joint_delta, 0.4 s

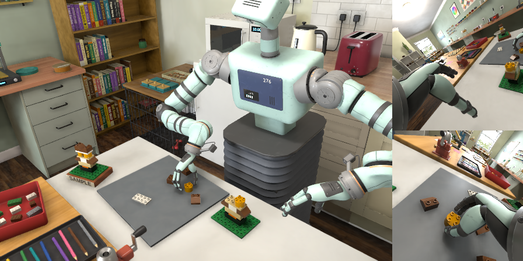R joints 41 40 -58 126 42 -108 134, 433 -81 30, 9 28 -95, 95 -31 0, 42, tips 13 12 105, 18 67 106, 4 66 105. L joints 5 74 13 108 125 -63 -2, 465 357 200, 10 -39 -91, -82 48 -30, 81, tips 13 10 103, 18 -89 104, 3 -90 105. Torso joints 194. Base. Camera 1036 581 739, -62 -62 -48, -69 72 -5

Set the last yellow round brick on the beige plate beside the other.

R497499496495491509498486t500506500i500491500m500492500 Lt500500500i500500500m500500500 B500500500
